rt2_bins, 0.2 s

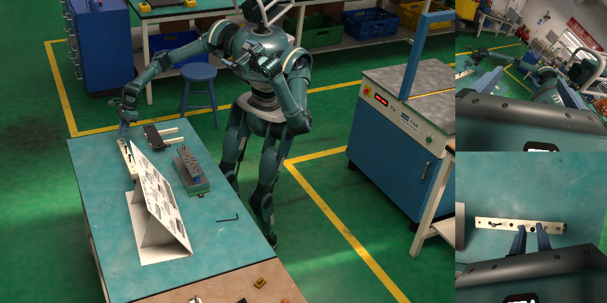R 611 -296 130, 36 -4 -93, -13 -99 -1, 21. L 375 162 608, -20 -97 -11, -90 14 41, 110. Base. Camera 1634 1284 1367, -60 -54 -59, -69 72 4

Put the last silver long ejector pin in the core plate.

0 128 128 122 128 128 128 207 128 128 128 128 128 128 0 128 128 128
